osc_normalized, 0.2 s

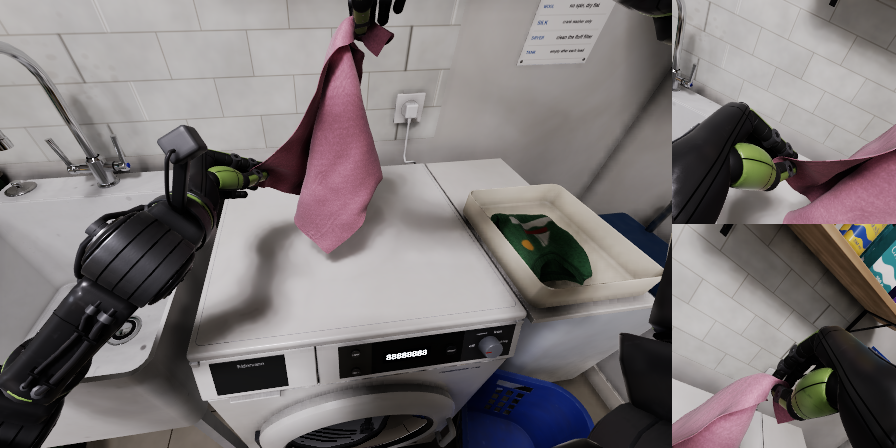R 489 -184 1266, 50 -18 -85, 80 -28 53, 0, tips 15 41 123, 21 56 124, 4 57 125, -12 53 121, -28 55 110. L 498 -32 1083, 49 -77 -41, -87 -44 -21, 0, tips 14 -40 125, 21 -51 126, 4 -50 126, -13 -47 122, -28 -49 110. Base. Head -18 42. Camera 102 -27 1317, 71 -23 -67, -31 -95 0

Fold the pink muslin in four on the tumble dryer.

[-0.031, -0.048, -0.014, 0.003, 0.013, 0.052, 1.00, 0.000, 0.000, 0.000, 0.000, 0.000, 0.000, 0.000, 0.000, 0.000, 0.000, 0.000, 0.000, 0.000, 0.000, 0.000, -0.040, 0.021, 0.061, 0.109, -0.023, -0.060, 1.00, 0.000, 0.000, 0.000, 0.000, 0.000, 0.000, 0.000, 0.000, 0.000, 0.000, 0.000, 0.000, 0.000, 0.000, 0.000, 0.000, 0.000, 0.000, 0.000, 0.000]
